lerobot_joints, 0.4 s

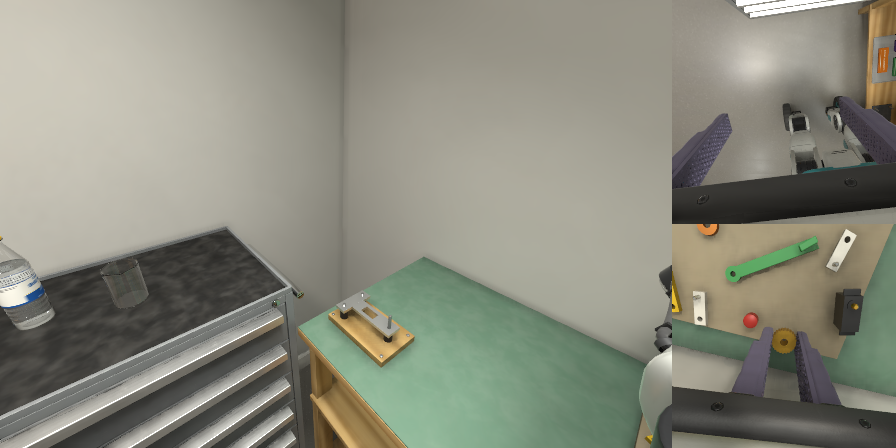R joints 79 86 123 34 72 77 146, -67 -820 53, 0 0 -100, 99 10 0, 26. L joints 125 39 -99 102 -61 98 -117, 409 163 319, 0 0 -100, 0 -100 0, 128. Torso joints 409. Base. Head -40 25. Camera 141 -59 561, 70 -58 -42, -64 -77 0
{"right_j1.pos": 78.7, "right_j2.pos": 85.7, "right_j3.pos": 122.9, "right_j4.pos": 33.7, "right_j5.pos": 72.0, "right_j6.pos": 77.5, "right_j7.pos": 146.4, "right_grip.pos": 21, "left_j1.pos": 125.2, "left_j2.pos": 38.6, "left_j3.pos": -98.7, "left_j4.pos": 101.8, "left_j5.pos": -60.5, "left_j6.pos": 97.8, "left_j7.pos": -116.8, "left_grip.pos": 100, "t1.pos": 408.5, "forward.pos": 0.0, "left.pos": 0.0, "turn_left.pos": 0.0, "pan.pos": -39.9, "tilt.pos": 25.1}

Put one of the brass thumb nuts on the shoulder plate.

{"right_j1.pos": 77.5, "right_j2.pos": 82.2, "right_j3.pos": 115.0, "right_j4.pos": 38.5, "right_j5.pos": 81.0, "right_j6.pos": 80.9, "right_j7.pos": 140.2, "right_grip.pos": 0, "left_j1.pos": 125.1, "left_j2.pos": 38.7, "left_j3.pos": -98.7, "left_j4.pos": 101.8, "left_j5.pos": -60.5, "left_j6.pos": 97.8, "left_j7.pos": -116.9, "left_grip.pos": 100, "t1.pos": 408.6, "forward.pos": -0.1, "left.pos": 0.0, "turn_left.pos": 0.0, "pan.pos": -39.8, "tilt.pos": 25.1}
